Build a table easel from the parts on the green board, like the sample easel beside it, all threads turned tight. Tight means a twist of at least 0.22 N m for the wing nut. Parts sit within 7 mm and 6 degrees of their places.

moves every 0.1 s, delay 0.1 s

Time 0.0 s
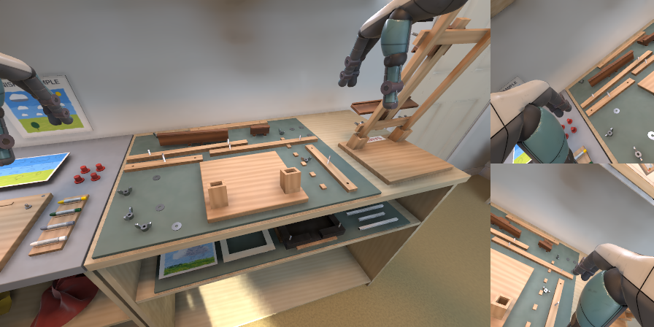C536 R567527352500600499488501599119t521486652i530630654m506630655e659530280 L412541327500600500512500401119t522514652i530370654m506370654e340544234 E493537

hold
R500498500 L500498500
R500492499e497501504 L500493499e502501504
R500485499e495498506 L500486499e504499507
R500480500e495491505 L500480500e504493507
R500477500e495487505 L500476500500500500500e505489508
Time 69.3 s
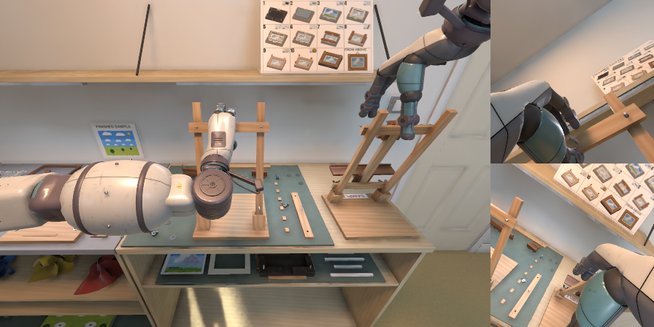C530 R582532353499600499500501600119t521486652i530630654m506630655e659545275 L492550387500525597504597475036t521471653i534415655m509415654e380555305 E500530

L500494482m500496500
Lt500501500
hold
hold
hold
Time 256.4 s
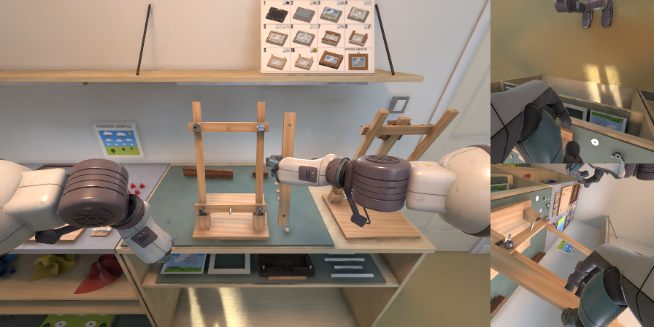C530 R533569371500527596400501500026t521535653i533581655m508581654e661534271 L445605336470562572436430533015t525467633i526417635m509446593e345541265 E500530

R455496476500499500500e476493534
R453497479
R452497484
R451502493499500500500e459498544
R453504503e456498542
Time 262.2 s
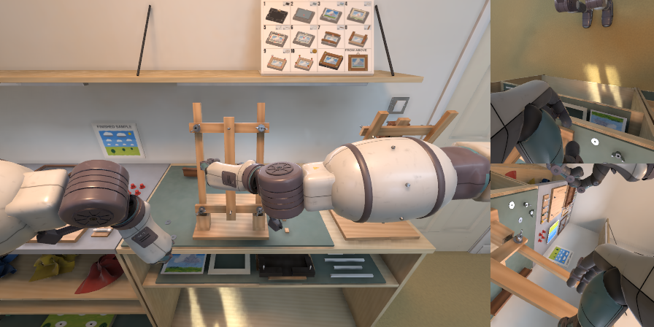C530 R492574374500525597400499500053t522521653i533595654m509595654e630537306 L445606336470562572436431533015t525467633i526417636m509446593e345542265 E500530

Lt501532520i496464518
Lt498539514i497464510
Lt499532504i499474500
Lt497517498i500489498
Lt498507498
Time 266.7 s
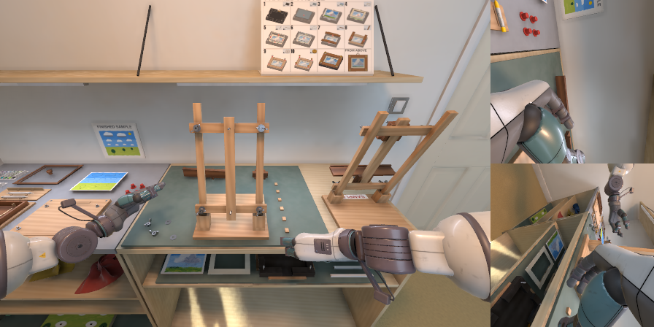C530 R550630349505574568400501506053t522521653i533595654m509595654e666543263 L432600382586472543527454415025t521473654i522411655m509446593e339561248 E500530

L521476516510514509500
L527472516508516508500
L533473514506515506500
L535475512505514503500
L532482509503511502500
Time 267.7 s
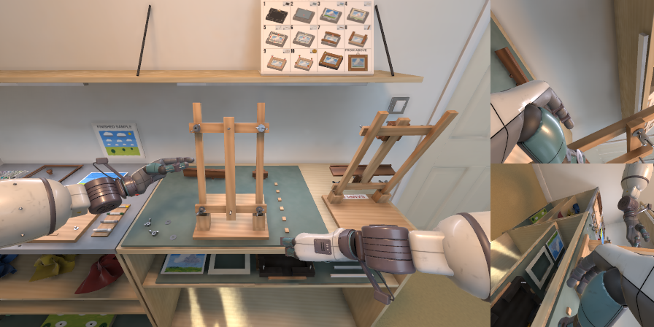C530 R550630349505574568400501506053t522521653i533595654m509595654e666543263 L456582391598479504499474403025t521473654i522411655m509446593e348551270 E500530

L502500500
L511499501499499500500
L519498501
L520497501
L515497501e504499507
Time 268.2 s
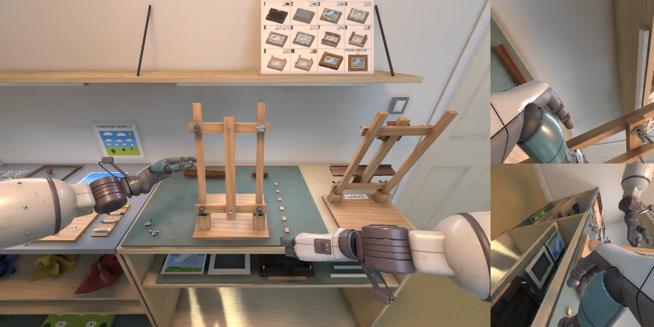C530 R550630349505574568400501506053t522521653i533595654m509595654e666543263 L461581391598479505500473404025t521473654i522411655m509446593e349552272 E500530

L512497501e503499505
L510497501
L506499500
hold
hold
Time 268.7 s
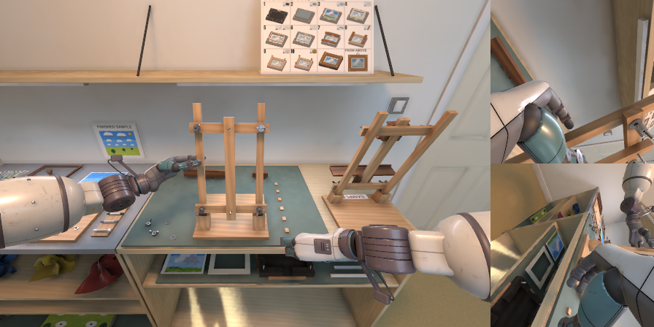C530 R550630349505574568400501506053t522521653i533595654m509595654e666543263 L466581391598480506500473404025t521473654i522411655m509446593e351553274 E500530

hold
Lt500494500i500504500
Lt500493500i500505500
Lt500493500i501505500
Lt500494500i501505500
Lt500495500i501505500
Lt499495500i500505500
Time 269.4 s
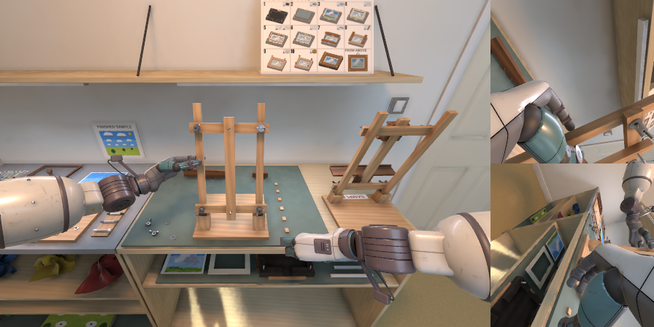C530 R550630349505574568400501506053t522521653i533595654m509595654e666543263 L466580391598480506500473404014t522465654i523416655m509446593e351553274 E500530

Lt499495500i500505500
Lt500495500i500505500
Lt500495500i500505500
Lt500495500i500505500
Lt500499500i500501500
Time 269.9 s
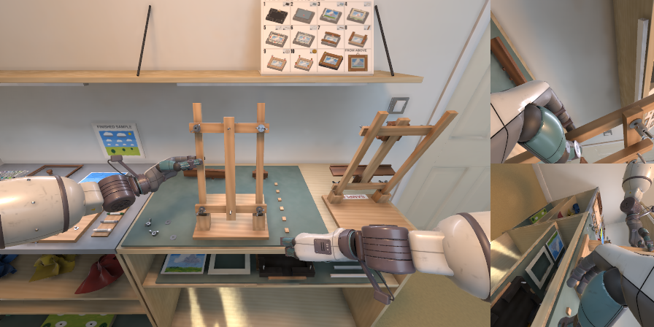C530 R550630349505574568400501506053t522521653i533595654m509595654e666543263 L466580391598480506500473404004t521458654i523423655m509446593e351553274 E500530

Lt501491497i501509497m500500498
Lt502482494i503517494m500501496
Lt503476491i504523491
Lm500500496
Lt502477491m500500496
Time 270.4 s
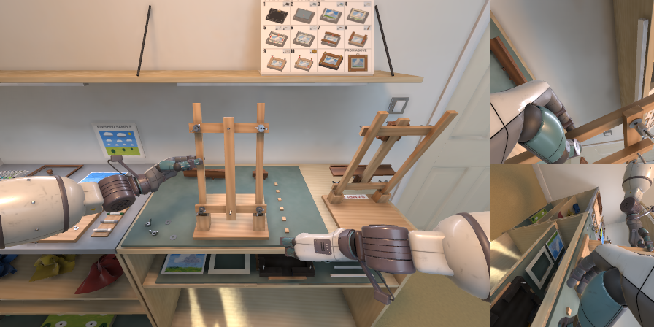C530 R550630349505574568400501506053t522521653i533595654m509595654e666543263 L466581391598480506500473404000t522456653i524426655m509447590e351553274 E500530

Li504523492m500500496
Lm500500496
hold
Rt505503501i501504501m500501501 Lm500500496
Rt534519499i502524499m501515503
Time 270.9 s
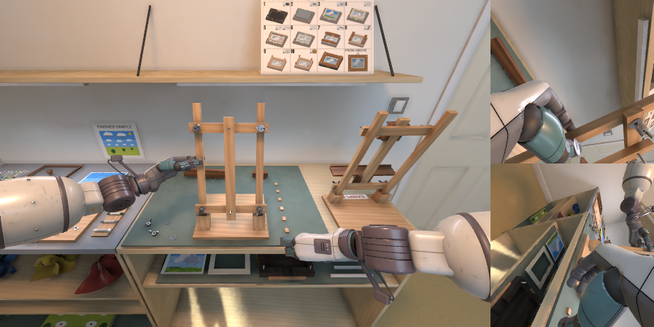C530 R550630349505574568400501506053t522521653i534595654m509595654e666543263 L466581391598480506500473404000t521456653i524426655m509446584e351553274 E500530

Rt560545484i503551489m500548501 Lm500500496
Rt561569463i503571470m499572487
Rt529580446i502557468m497574471
Rt494567451i501531476m497547472 Lm500498499
Rt482540470
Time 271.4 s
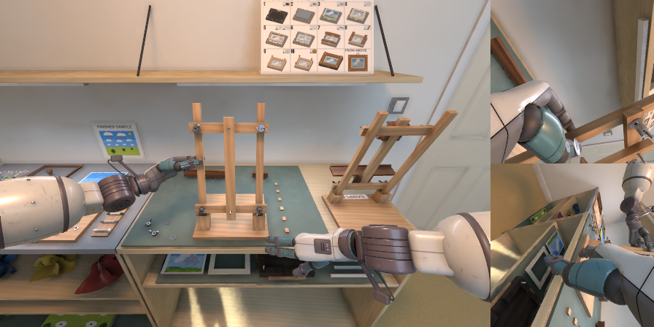C530 R550630349505574568400501506053t593601611i538672626m507676639e666543263 L466581391598480506500473404000t521456653i524426655m509446580e351553274 E500530

Rt491512491i498498502m499504496
Rt496493507i491472523m499473519
Rt493475516i487432536m499414524
Rt479459516i491401528m501378484
Rt464448504i497412509m503400449
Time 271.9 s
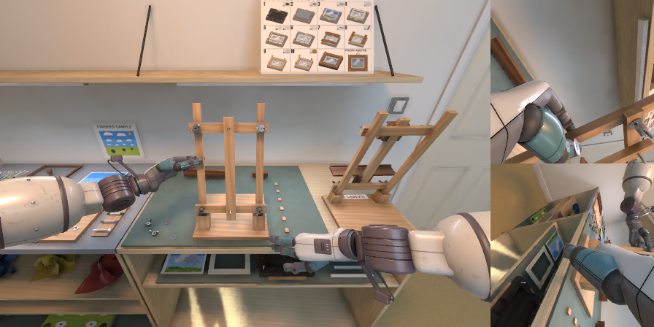C530 R550630349505574568400501506000t569604608i525613657m507602652e666543263 L466581391598480506500473404001t521456653i524426655m509444579e351553274 E500530

Rt463453493i501449497m502453446
Rt474471492m501490474
Rt487486494i500495498m501497491
Rt492497495i501494498m500499494
R494498500500498500500t497498498i501494498m500500495
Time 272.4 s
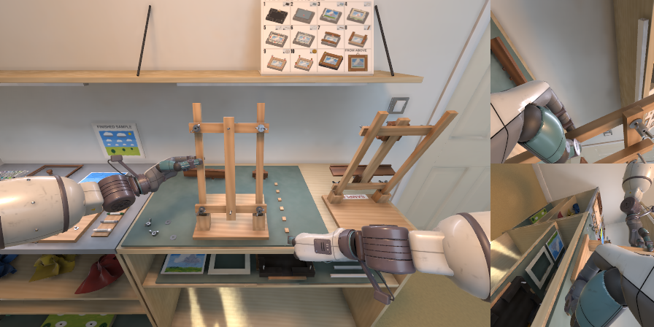C530 R550630349505574568400501506000t533557602i525562654m508554597e666543263 L466581391598480506500473404001t521456653i524426655m509444579e351553274 E500530

R483495501500495499500t498498498
R471490503500490499500i500499500
R460487503500486498500i500499500e476472538
R455485504500485498500e471466542
R454485504501484499500i500501500e468462541
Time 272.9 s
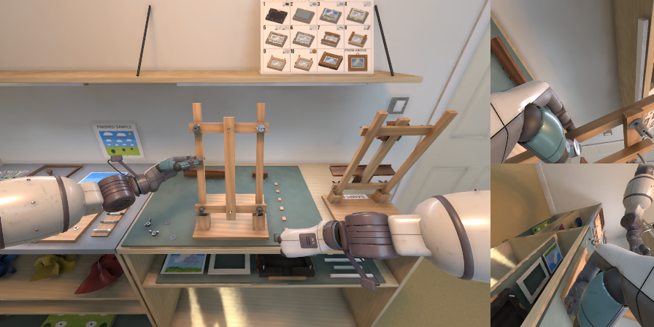C530 R535625350495573568401503490000t530555600i526559653m508554593e659537273 L466581391598480506500473404001t521456653i524426655m509444579e351553274 E500530

R455485504502484500500e465466538
R456486504504485500500
R454485504506486500500
R454488504507488501500
R454487505508491502500
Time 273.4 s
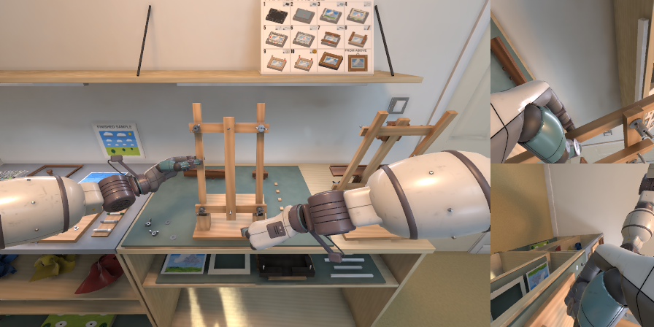C530 R510617353477568570407505464000t530554600i526559653m508554593e642523293 L466581391598479506500473404001t521456653i524426655m509444579e351553274 E500530

R454487504509494502500
R454487504510496502500
R454487504511498503500
R453488506511500503500
R453490509511501503500
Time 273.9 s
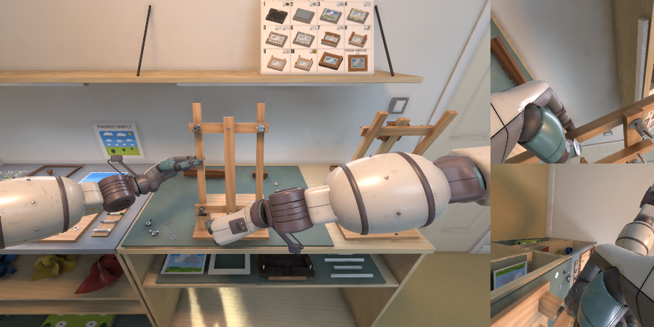C530 R484610355469555577410509457000t530554600i526559653m508554593e630533305 L466581391598480506500473404001t521456653i524426655m509444579e351553274 E500530

R457494514510502502500
R465500521509502502500
R475504522507502502500
R486507519505502501500 Lt503477492
R495505513
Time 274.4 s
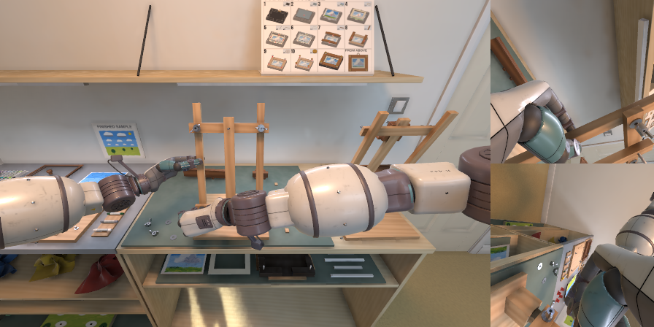C530 R465609365471542586408513462000t530554600i526559653m508554593e614551316 L466581391598480506500473404001t521456653i524426655m509444579e351553274 E500530

R499503506
hold
hold
hold
R503500503
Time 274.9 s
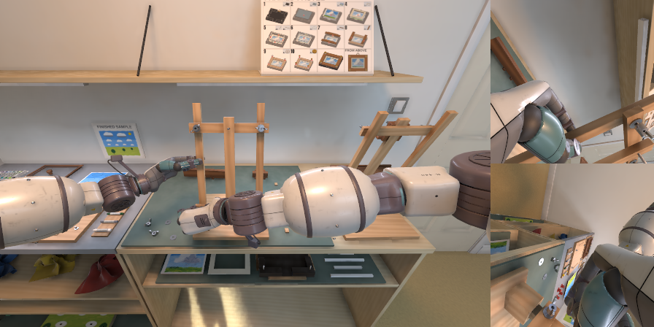C530 R465610366471541586408513463000t530554600i526559653m508554593e613552317 L466581391598480506500473404001t522456653i524426655m509444579e351553274 E500530

R504500507
R503502512
R501503514
R500502510
R500501504
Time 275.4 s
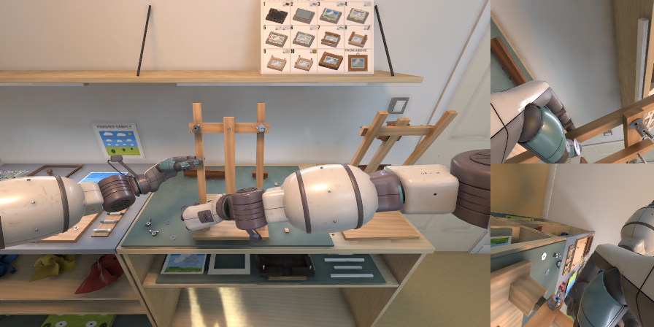C530 R466611371471541586408513463000t530554600i526559653m508554593e613551316 L466581391598480506500473404001t522456653i524426655m509444579e351553274 E500530

hold
hold
R507500500
R512502500e510497495
R514505499
